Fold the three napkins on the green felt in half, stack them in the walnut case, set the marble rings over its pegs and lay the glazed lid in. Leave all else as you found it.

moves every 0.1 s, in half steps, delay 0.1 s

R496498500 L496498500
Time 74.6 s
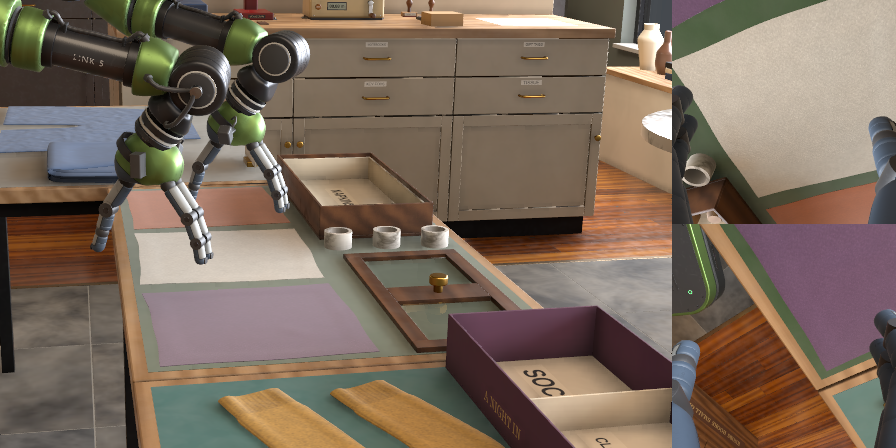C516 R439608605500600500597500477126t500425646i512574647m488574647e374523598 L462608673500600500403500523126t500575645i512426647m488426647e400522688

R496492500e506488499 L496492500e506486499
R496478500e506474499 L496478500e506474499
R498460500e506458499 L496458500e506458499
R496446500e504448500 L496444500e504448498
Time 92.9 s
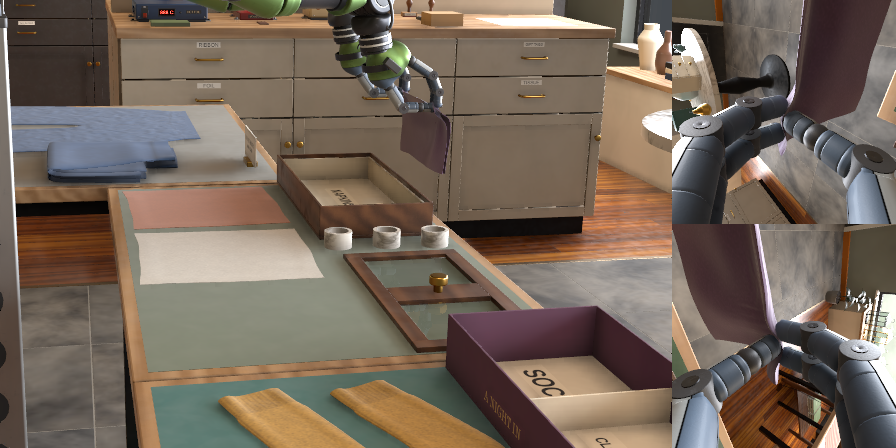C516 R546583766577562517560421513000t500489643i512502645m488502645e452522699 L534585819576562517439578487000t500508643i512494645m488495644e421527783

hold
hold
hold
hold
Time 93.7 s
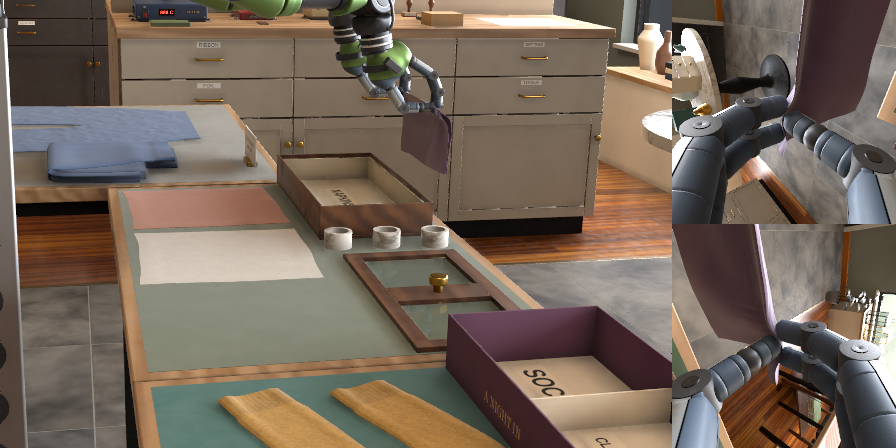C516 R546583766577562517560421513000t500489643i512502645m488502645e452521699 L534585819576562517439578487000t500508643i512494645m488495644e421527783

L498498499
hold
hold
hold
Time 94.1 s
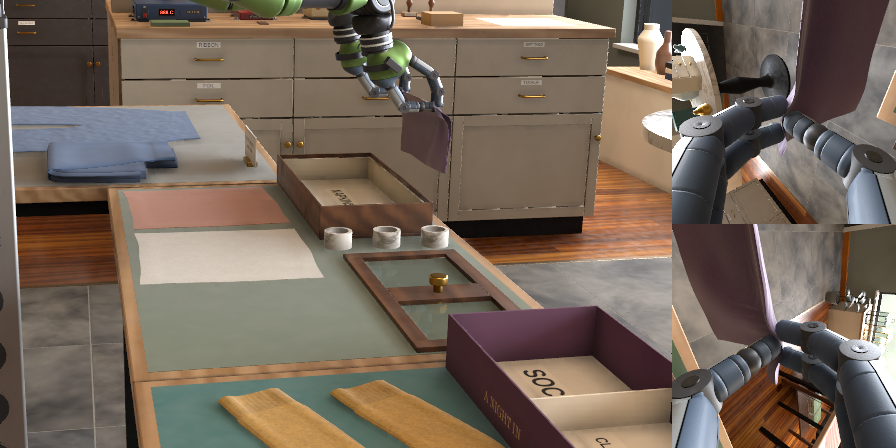C516 R546583766577562517560421513000t500489643i512502645m488502645e452521699 L534585819576562517439578487000t500508643i512494645m488495644e421527783

hold
R498510493 L498506496
R496520492 L496516495
R490538487499500502500 L492532491500500500500
R484552485498500503500 L486546489500500503500
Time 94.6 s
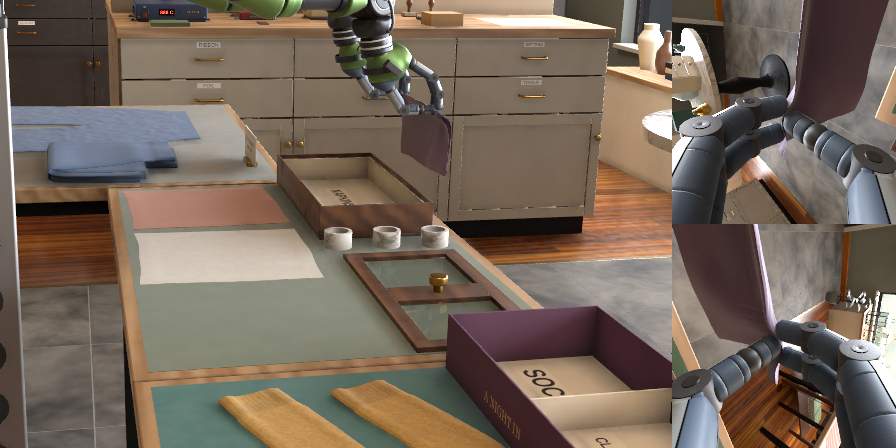C516 R546584766577562517560421513000t500489643i512502645m488502645e452521699 L534586819576562517439578487000t500508643i512494645m488495644e421527783

R470562483498500506500 L474554485499500504500
R457562480497500510500 L459556484498500509500
R443558480496500515500 L445552484498500513500
R433552480497500518500 L435548484495500516500
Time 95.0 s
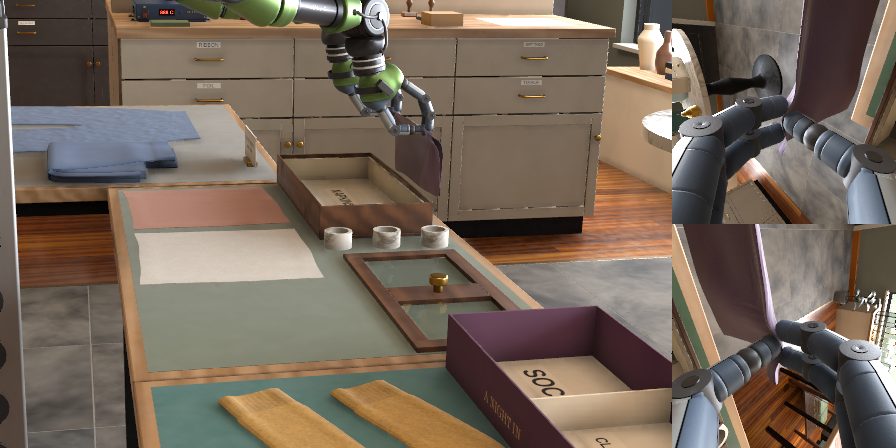C516 R541595764574565517563424514000t500489643i512502645m488502645e451522699 L529596816574565516436576487000t500508643i512494645m488495644e419528782

R428550479494500521500 L429546482496500519500
R427548477493500522500 L429544482494500521500
R428546479494500525500 L429542482495500524500
R427546480494500528500 L430542483495500526500
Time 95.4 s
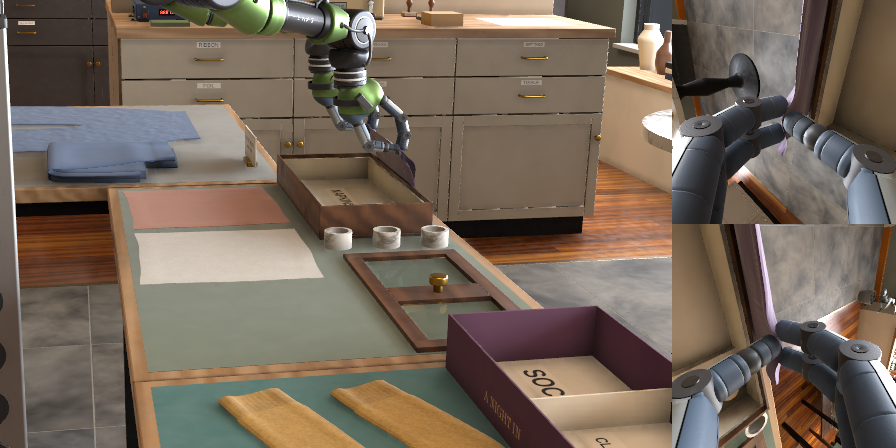C516 R530603762567572515571431515000t500489643i512502645m488502645e448525696 L518604814567573514429569485000t500508643i512494645m488495644e414530780

R429544482494500528500 L432542484494500528500
R430542480493500530500 L434540485493498530500
R434542481493500530500 L436538485493498530500
R439542482493500530500 L441538486494500531500
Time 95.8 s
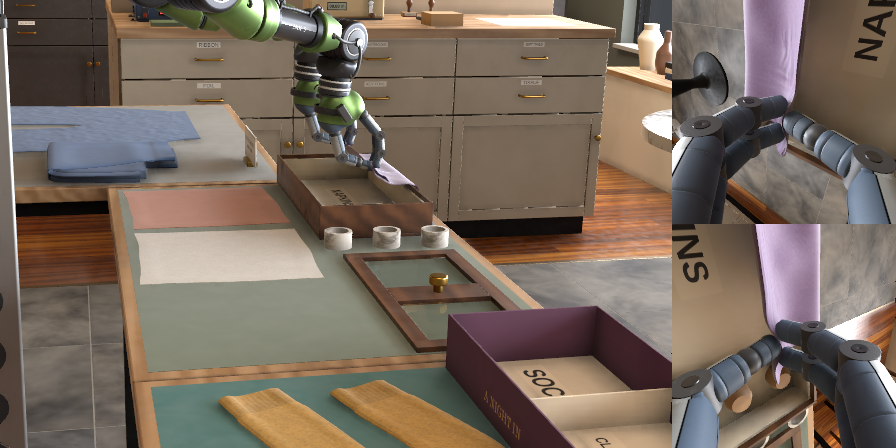C516 R517611759553584512582446518000t500489643i512502645m488502645e446526695 L504612811553584511418554482000t500508643i512494645m488495644e411531779

R445540484493500530500 L447538488496500529500
R452538484493500530500 L454536488494500528500
R458536486494500528500 L458534489494500528500
R461534486492500527500 L464532491495500526500
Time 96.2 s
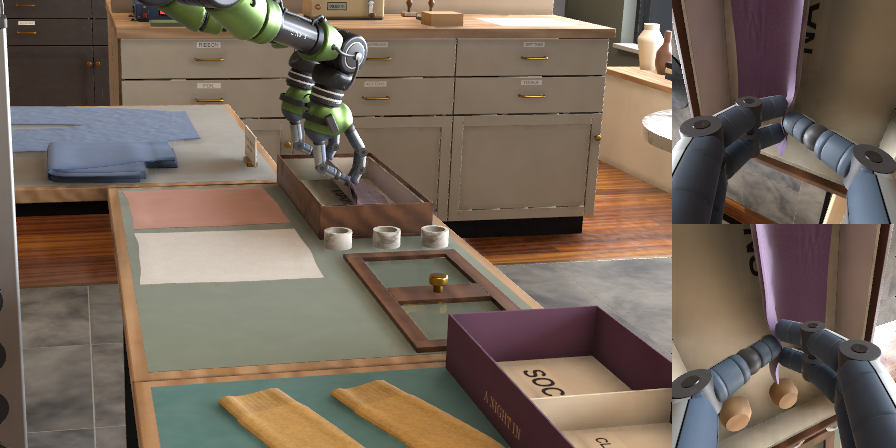C516 R507618757538592509590461519000t500489643i512502645m488502645e448524697 L495619809538592508410539481000t500508643i512494645m488495644e413531780

R468526489494500521500 L472524491497500520500
R476518489496500515500 L479516494498498513500
R484510491t500505498i500499498m500498498 Lt500497498i500502498m500502499
Rt500496501i500510501m500510501 Lt500506501i500493500m500493501
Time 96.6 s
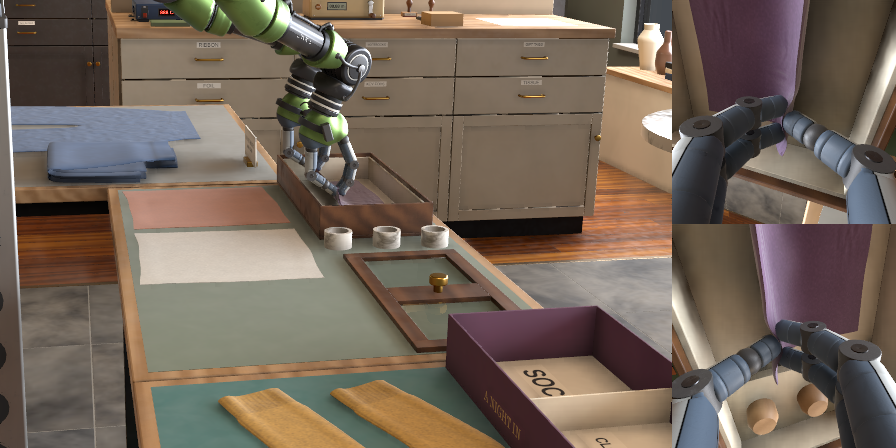C516 R503623756527596507594472520000t500489643i512502645m488502645e452521701 L490624808527596506406528480000t500508643i512494645m488495644e417529781

Rt500491502i500517502m500517502 L500498497t500512503i500487502m500486502
R496500495499500502500t500489503i500517502m500518502 Lt500513503i500486502m500485502
Rt500492502m500512501 Lt500509502i500490501m500490501
Ri500505500m500505500
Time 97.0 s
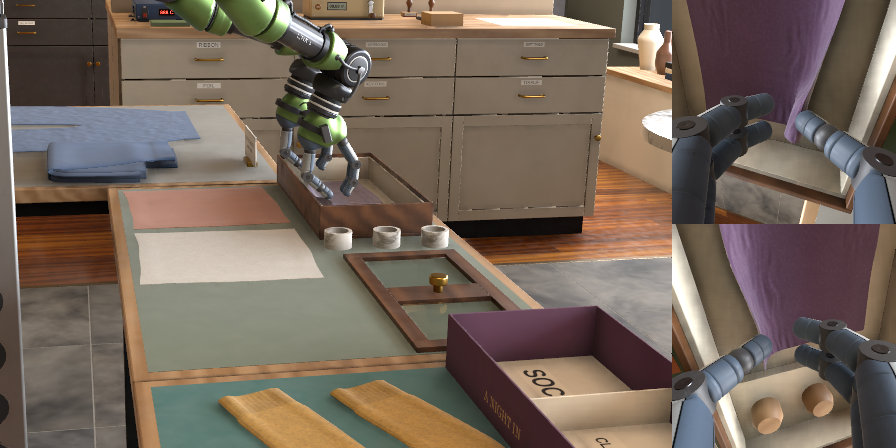C516 R502623755526596506594473520016t500482645i512515646m488515646e452520701 L490624808527596506406527480016t500517645i512484646m488484646e418529782

Rt500499500 Li500499500m500499500
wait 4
R498498496 L498498496
R499498494
L498498496
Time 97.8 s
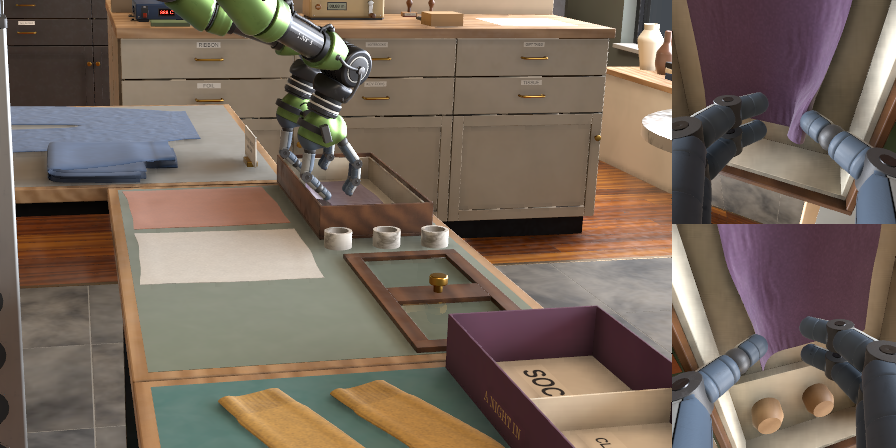C516 R502624755526596506594473520024t500479646i512520646m488520646e452520702 L490624808527596506406527480024t500521645i512480646m488480646e418529781

hold
hold
R498498499
R498496499
R498488499 L498488499
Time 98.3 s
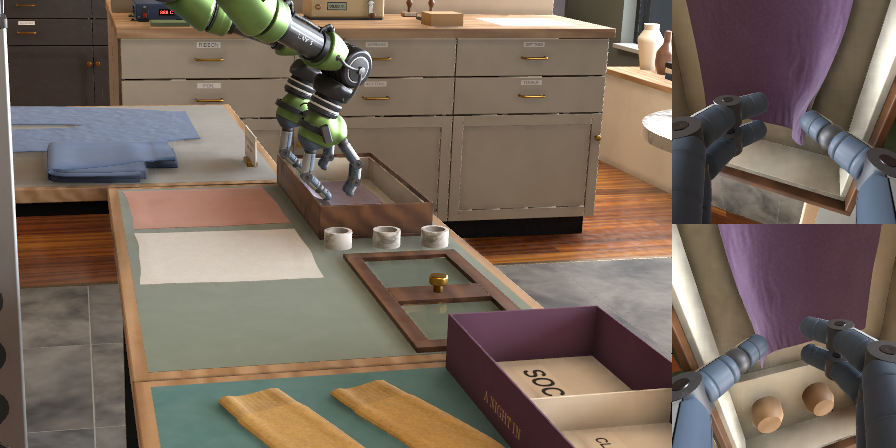C516 R502624755526596506594473520024t500479646i512520646m488520646e452520701 L490624808527596506406527480024t500521645i512480646m488480646e417529781

R498476499500500497500 L498474499
R498454499501500496500 L497452498501500496500
R495438496500500493500 L496436495502500494500
R492432487502500491500 L492432487500500493500
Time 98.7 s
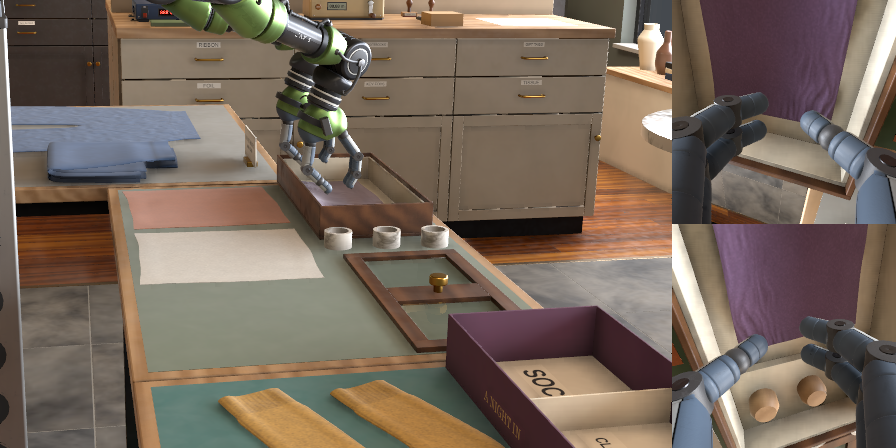C516 R502620755527596506594472520024t500479646i512520646m488520646e450523699 L490620808527596506406528480024t500521645i512480646m488480646e415530781

R486438475t500496500i500504500m500505500 L488436476500502493500t500505500i500495500m500495500
R478452453501500496500t500495500i500505500m500506500 L479452454
R469468432t500495500m500505500 L470468433i500495500
R457484408497500500500 L460484410498500499500
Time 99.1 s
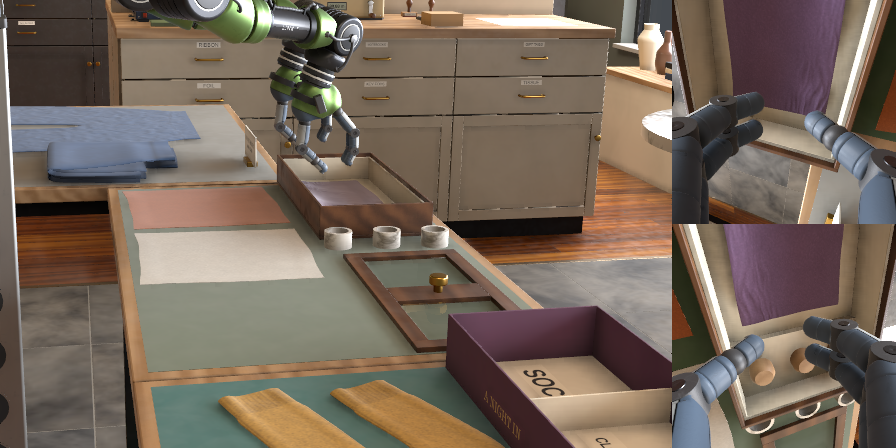C516 R500609751531595507593469520030t500476646i512523646m488523646e442529691 L488609804531595506407532480031t500525645i512477646m488477646e407533777

R451494393 L452494394496500499500
R446500382496500502500 L448500383
R445504381496500502500 L447504380496502502500
R445506381495502504500 L446506382496502505500
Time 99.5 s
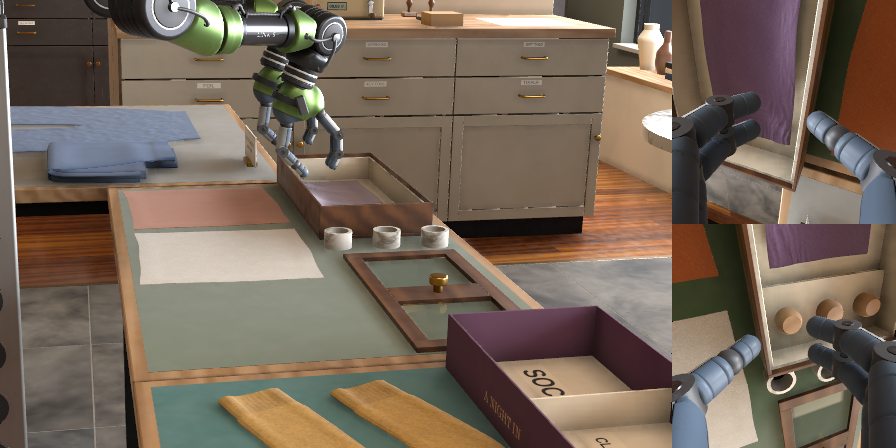C516 R491607731530595505593469521035t500473646i512525646m488525647e429535676 L480607784532595505407532480034t500526645i512474646m488475646e396535771

R445510384496502505500 L448508383495502506500
R447512385495502506500 L448512383
R445514384497500508500 L448514383495500506500
R445514384497500508500 L448516383495500506500
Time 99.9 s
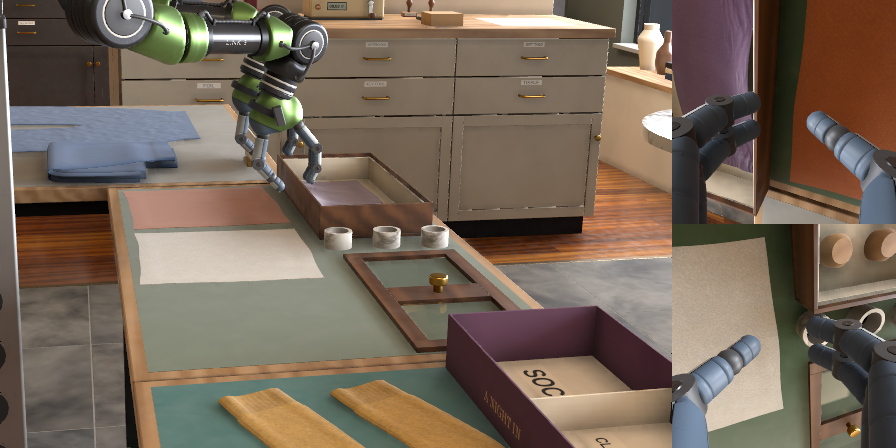C516 R482609711527596503594473521035t500473646i512525646m488525647e416536664 L471609764529596503406529480034t500526645i512474646m488475646e387536769

R445516384498502506500 L448516383497502508500
R446518382498502506500 L448518383498502509500
R447522385498502509500 L449520384497502510500
R447524385500502510500 L449524384499502512500
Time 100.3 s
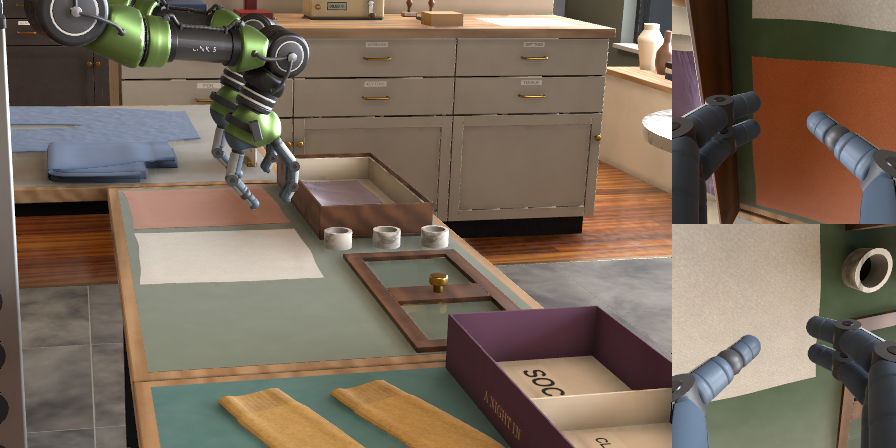C516 R474612692523597503595477520035t500473646i512525646m488525647e402535657 L463612746525597502405525480034t500526645i512474646m488475646e384536768

R447526388500502510500 L451526386499502512500
R451524398500502507500 L457524395500502510500
R458522413500502507500 L462522411501500508500
R468516436 L472516434500500507500
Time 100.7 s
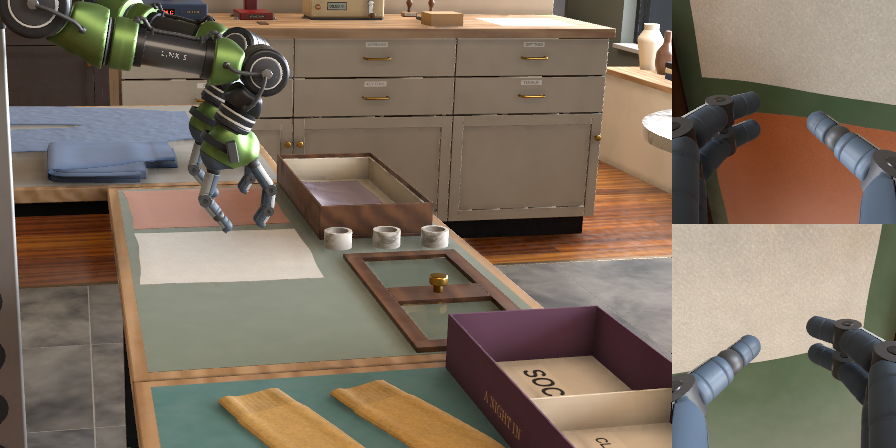C516 R464617671517598503597482519035t500473646i512525646m488525647e391533659 L453617724518598503403518482034t500526645i512474646m488475646e387536766

R480510457499502504500 L480512457
R488504479 L490506477
R494502491 L496502492499500502500
hold
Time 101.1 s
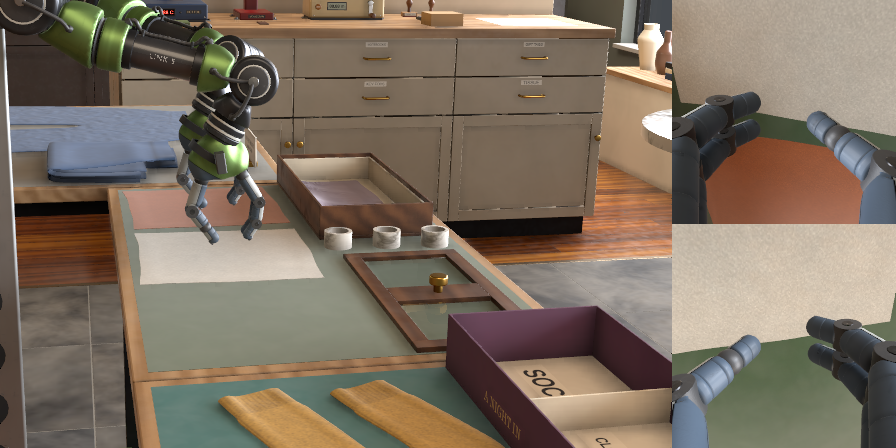C516 R460619663515599503597485518035t500473646i512525646m488525647e388532663 L450619716515599503403515481034t500526645i512474646m488475646e390536764

hold
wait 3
R500500503 L499500502
L500500503
hold
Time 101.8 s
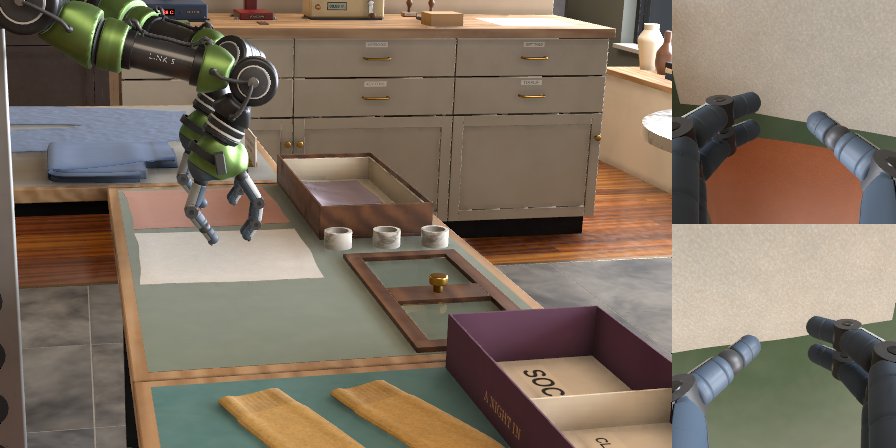C516 R460619663515599503597485518035t500473646i512525646m488525647e388532663 L450619716515599503403515481034t500526645i512474646m488475646e390536763

R499498502
hold
hold
R499506502499500502500 L499506502500500503500
R499516502498500506500 L498516503499500504500
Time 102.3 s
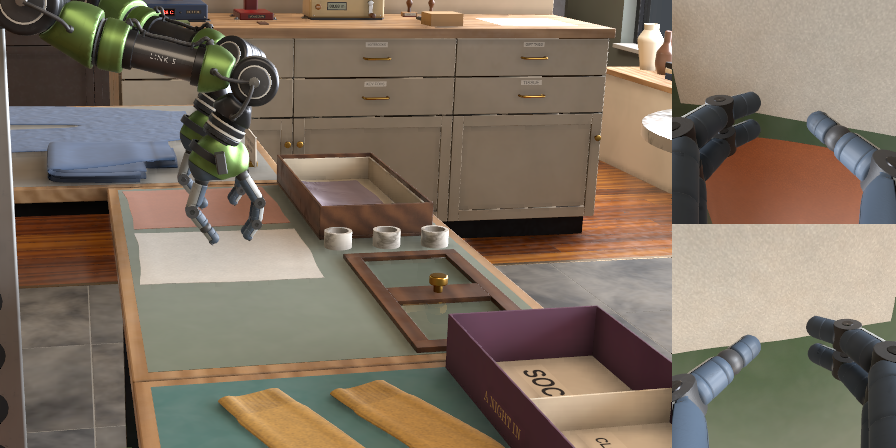C516 R460619663515599503597485518035t500473646i512525646m488525647e388532663 L450619716515599503403515481034t500526645i512474646m488475646e390536763

R500530503499500512500 L499532504499500512500
R502542504498500516500 L499544504498500516500
R501550506497500518500 L502550504497500518500
R501550506496500515500 L500548503496500515500
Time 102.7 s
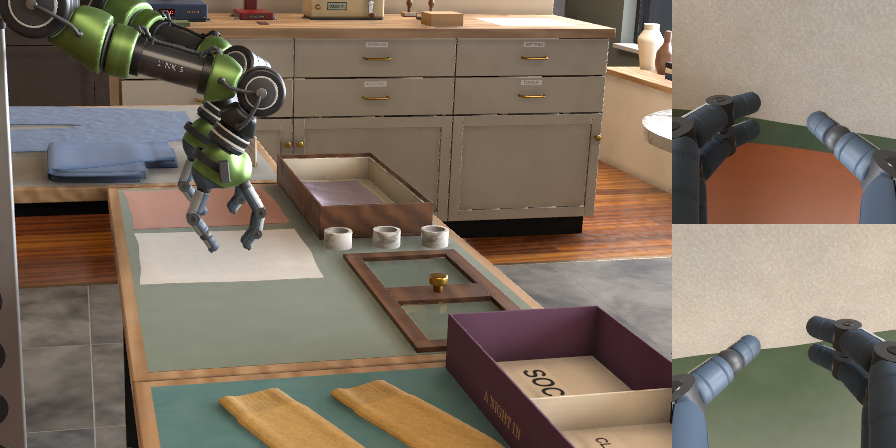C516 R460623664509600502598491518035t500473646i512525646m488525647e393534663 L450624717509600502402509481034t500526645i512474646m488475646e394535761

R500542503497500510500 L499542502497500510500
R499532502500500507500 L497532500498500506500
R497522500499500504500 L496522502
R497514500 L498516503499500502500
